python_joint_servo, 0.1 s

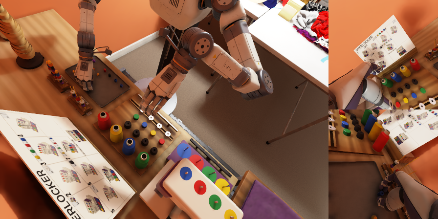R joints 38 35 -65 95 39 -49 17, 531 -82 785, 0 0 -100, 77 64 0, 21, tips 15 30 124, 24 65 125, 6 65 125, -10 40 66, -21 39 59. L joints 43 62 -30 126 55 -90 45, 500 290 1074, 0 0 -100, -100 0 0, 96, tips 15 12 123, 21 -106 124, 4 -106 125, -13 -107 122, -28 -104 102. Torso joints 745. Base. Camera 790 448 1550, -50 -19 -85, -65 73 22
right.servo_j([0.661, 0.603, -1.128, 1.653, 0.676, -0.856, 0.293])
right.gripper.move(0.021)
right.move_thumb(0.015, 0.030, 0.124)
right.move_index(0.024, 0.065, 0.125)
right.move_middle(0.006, 0.065, 0.125)
right.move_ring(-0.010, 0.040, 0.066)
right.move_little(-0.021, 0.039, 0.059)
left.servo_j([0.755, 1.075, -0.516, 2.196, 0.952, -1.576, 0.783])
left.gripper.move(0.096)
left.move_thumb(0.015, 0.012, 0.123)
left.move_index(0.021, -0.106, 0.124)
left.move_middle(0.004, -0.106, 0.125)
left.move_ring(-0.013, -0.107, 0.122)
left.move_little(-0.028, -0.104, 0.102)
torso.move(0.745)
base.move(0.000, 0.000, 0.000)

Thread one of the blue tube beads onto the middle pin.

right.servo_j([0.654, 0.599, -1.130, 1.639, 0.670, -0.842, 0.289])
right.move_thumb(0.015, 0.029, 0.124)
right.move_index(0.023, 0.065, 0.125)
right.move_middle(0.006, 0.066, 0.125)
right.move_ring(-0.010, 0.041, 0.066)
right.move_little(-0.022, 0.039, 0.060)
